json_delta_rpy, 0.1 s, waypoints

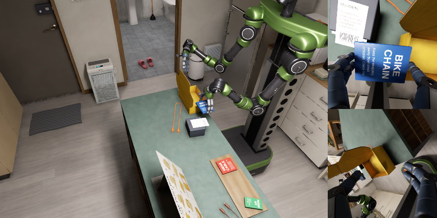R 493 -404 1011, 28 64 -72, -47 -56 -68, 96, tips 0 -57 146, 12 56 147, -12 56 147. L 514 25 970, 15 1 -99, 3 -100 -1, 115, tips 0 65 146, 12 -66 146, -12 -67 147. Base. Camera 1143 1054 2064, -22 -69 -69, -95 31 -2

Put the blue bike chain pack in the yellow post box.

{"right": {"position": {"x": -0.2, "y": 0.5, "z": 0.3}, "thumb": {"thumb_x": 0.0, "thumb_y": 0.4, "thumb_z": -0.2}, "index": {"index_x": 0.0, "index_y": 0.4, "index_z": 0.0}, "middle": {"middle_x": 0.0, "middle_y": 0.4, "middle_z": 0.0}}, "left": {"position": {"x": -1.6, "y": -146.6, "z": -8.3}, "rotation": {"roll": -0.4, "pitch": 0.2, "yaw": -0.9}, "grip": 0.79, "thumb": {"thumb_x": 0.0, "thumb_y": -10.4, "thumb_z": 2.0}, "index": {"index_x": 0.0, "index_y": 9.2, "index_z": 1.9}, "middle": {"middle_x": 0.0, "middle_y": 7.4, "middle_z": 1.9}}, "base": {"forward": -0.1, "left": -0.3, "turn_left": 0.0}}
